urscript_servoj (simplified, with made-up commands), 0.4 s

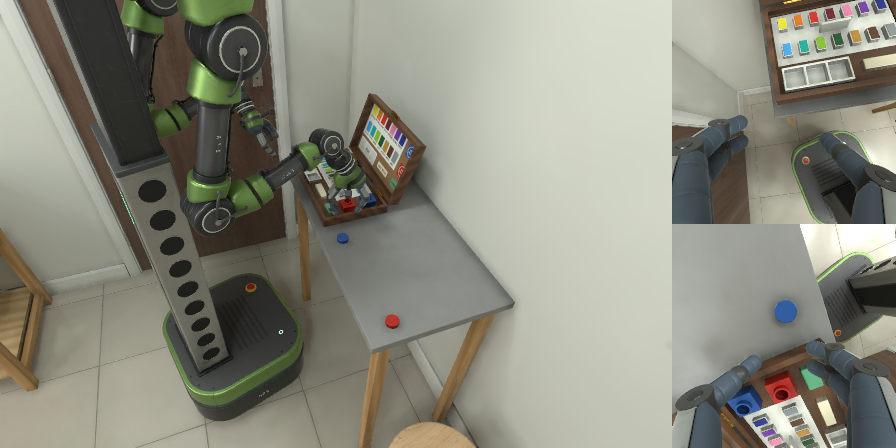R joints -2 -23 128 -21 -74 -145, 363 -246 890, -3 3 -100, -84 55 4, 49, tips 0 -34 145, 12 32 147, -12 33 147. L joints 8 -31 133 43 -100 50, 333 154 912, 48 -14 -87, -47 -88 -12, 78, tips 0 48 145, 12 -47 147, -12 -47 146. Torso joints 679. Base. Camera -208 -986 1700, 43 59 -68, 82 -57 2
right: servoj([-0.0322, -0.3954, 2.2410, -0.3667, -1.2962, -2.5286])
right: rq_move(156)
right: set_thumb([0.000, -0.034, 0.145])
right: set_index([0.012, 0.032, 0.147])
right: set_middle([-0.012, 0.033, 0.147])
left: servoj([0.1412, -0.5458, 2.3247, 0.7491, -1.7521, 0.8772])
left: rq_move(98)
left: set_thumb([0.000, 0.048, 0.145])
left: set_index([0.012, -0.047, 0.147])
left: set_middle([-0.012, -0.047, 0.146])
set_torso([0.679])
set_base([0.000, 0.000, 0.0000])

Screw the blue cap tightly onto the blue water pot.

right: servoj([0.0856, -0.4913, 2.2199, -0.3676, -1.1729, -2.5250])
right: set_index([0.012, 0.032, 0.146])
left: servoj([0.1400, -0.5456, 2.3247, 0.7484, -1.7514, 0.8784])
left: rq_move(96)
